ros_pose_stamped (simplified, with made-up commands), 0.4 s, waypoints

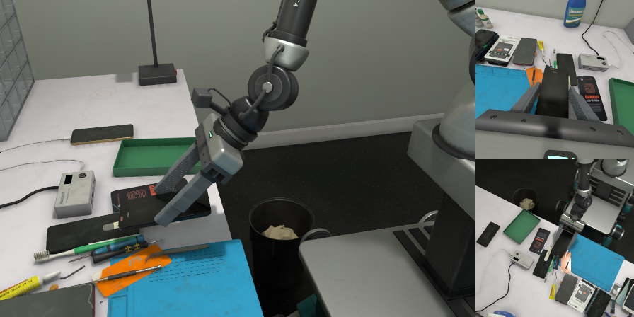R 575 -53 86, 69 -2 -72, -3 -100 0, 74. Camera 571 558 555, -17 -83 -54, -98 21 0
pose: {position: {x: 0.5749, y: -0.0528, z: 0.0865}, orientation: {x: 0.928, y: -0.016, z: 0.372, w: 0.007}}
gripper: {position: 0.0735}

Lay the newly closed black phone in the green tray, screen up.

pose: {position: {x: 0.5722, y: -0.2145, z: 0.0902}, orientation: {x: 0.920, y: -0.047, z: 0.388, w: 0.024}}
gripper: {position: 0.0683}
